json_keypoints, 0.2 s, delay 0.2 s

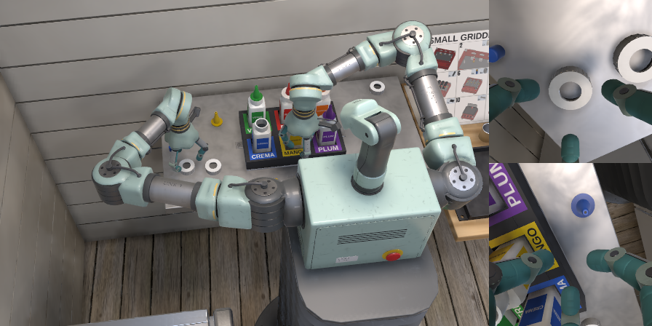R 344 79 140, 0 0 -100, -61 79 0, 34, tips 0 -25 147, 21 12 146, -22 12 146. L 404 407 57, 0 0 -100, -5 -100 0, 62, tips 0 39 146, 34 -19 147, -34 -20 147. Base. Camera -661 318 1497, 58 -5 -81, -11 -99 -2
{"right": {"points": [343.1, 79.0, 259.6, 360.0, 57.6, 139.7, 327.1, 100.6, 139.6], "thumb": [0.0, -25.2, 146.6], "index": [21.4, 12.5, 146.2], "middle": [-21.8, 12.5, 146.5]}, "left": {"points": [404.0, 407.3, 177.4, 402.0, 365.9, 57.6, 406.4, 447.7, 57.3], "thumb": [0.0, 38.9, 146.4], "index": [33.7, -19.2, 146.5], "middle": [-33.9, -19.8, 146.6]}, "base": [0.0, 0.0, 0.000]}

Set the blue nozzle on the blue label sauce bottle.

{"right": {"points": [312.5, 53.8, 201.1, 330.9, 33.4, 81.2, 294.0, 73.7, 81.1], "thumb": [0.0, -25.4, 146.6], "index": [21.5, 12.7, 146.4], "middle": [-21.8, 12.6, 146.3]}, "left": {"points": [403.5, 407.3, 176.9, 424.2, 371.2, 57.1, 383.0, 442.3, 56.8], "thumb": [0.0, 38.3, 146.6], "index": [33.2, -19.3, 146.6], "middle": [-33.3, -19.4, 146.7]}, "base": [0.0, 0.1, 0.000]}
